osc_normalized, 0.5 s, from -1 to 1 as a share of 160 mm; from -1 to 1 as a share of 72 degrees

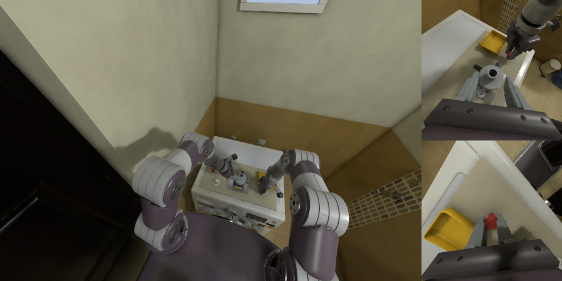R 444 -176 50, -1 0 -100, -81 59 1, 24. L 448 6 163, 28 -64 -72, -92 -40 0, 57. Base. Camera -3 25 919, 64 21 -74, 31 -95 0

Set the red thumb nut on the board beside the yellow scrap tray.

[-0.004, -0.002, -0.044, -0.001, 0.001, -0.013, 1.00, 0.000, 0.002, 0.000, 0.000, 0.000, 0.000, -0.21, 0.000, 0.000, 0.000]
